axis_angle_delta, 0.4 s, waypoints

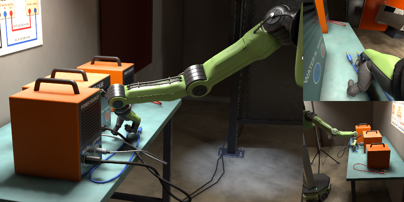R 387 -637 11, 12 -33 -93, -98 -17 -7, 33, tips 16 13 111, 15 80 112, 7 43 74, -10 40 66. Base. Camera 1166 771 588, -52 -81 -27, -84 54 1

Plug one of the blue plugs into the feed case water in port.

position: -2.2 -1.2 1.6; rotation: -0.62 -0.05 -0.78 9.8; gripper: 1.7; thumb: 0.1 1.0 -0.5; index: 0.2 -1.4 -0.6; middle: 0.0 0.0 0.0; ring: 0.0 0.0 -0.1
base: 0.0 0.0 0.0
